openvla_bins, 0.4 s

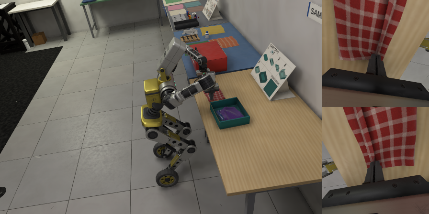R 398 -71 1994, 15 77 62, 98 -19 0, 2. L 370 -208 2185, 15 81 57, -98 18 0, 2. Base. Camera 2006, -15 -79 -59

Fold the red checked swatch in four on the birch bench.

127 131 130 128 128 128 0 127 131 130 128 128 128 0 128 128 128
